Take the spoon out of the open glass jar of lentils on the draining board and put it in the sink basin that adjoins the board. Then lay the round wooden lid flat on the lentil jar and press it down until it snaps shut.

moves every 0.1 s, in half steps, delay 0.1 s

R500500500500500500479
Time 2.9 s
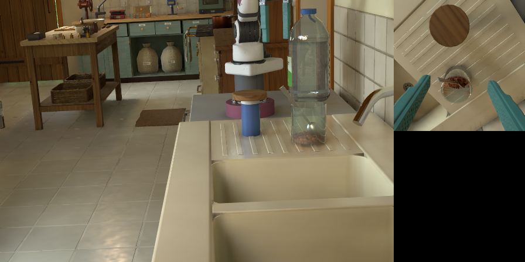C514 R552546683500600500572500569080

R501506494500494500500
R502518486500482500460
R505536472500466500500
R507552459500450500500
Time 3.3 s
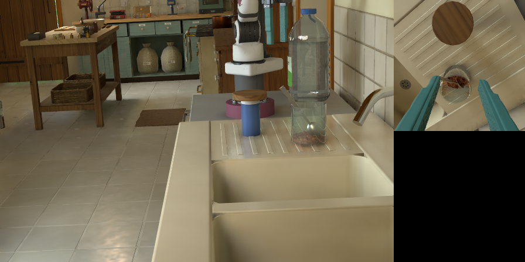C514 R553551680500600500562500579040

R509566449500438500500
R509572445498432500500
R509570449498438500500
R507564459498452500500
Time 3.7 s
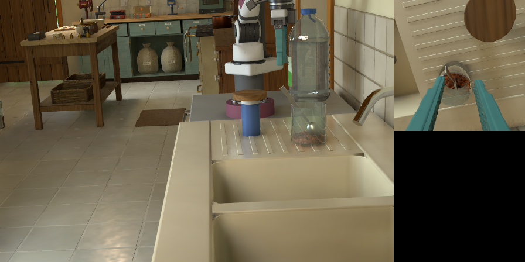C514 R555565669500600501520499598040

R504550474498470500500
R502532488498486500500
R501516496498494500500
R500506498
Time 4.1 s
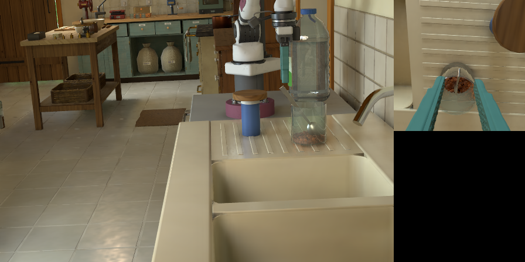C514 R555573665500600501506499600040

hold
hold
R500502500500500500496
R500510500
R500518500500500500490
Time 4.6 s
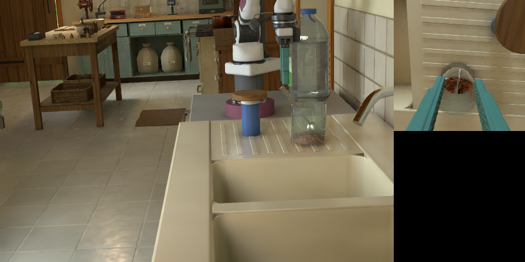C514 R555574665500600500505500600036

R500530500
R500538500500502500496
R500534500
R500524500
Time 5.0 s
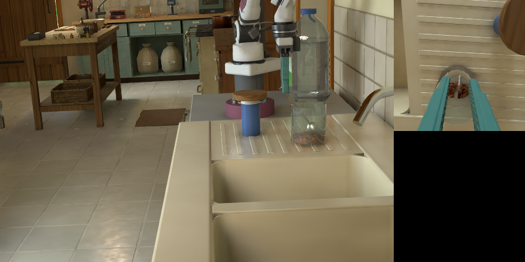C514 R555581665500600501506499600026

R500512500
hold
hold
R500500500498500500474
hold
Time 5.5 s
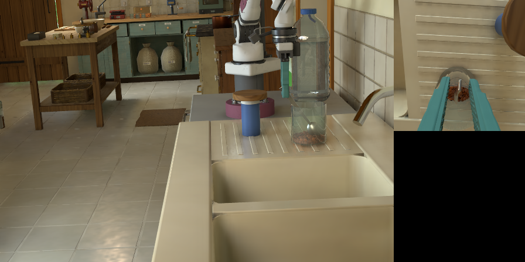C514 R555583665500600500506500600026

hold
hold
hold
hold
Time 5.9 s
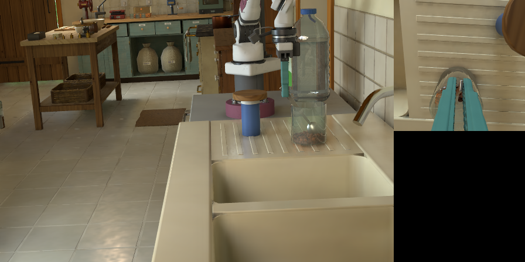C514 R555583665500600499506501600008

hold
hold
hold
hold
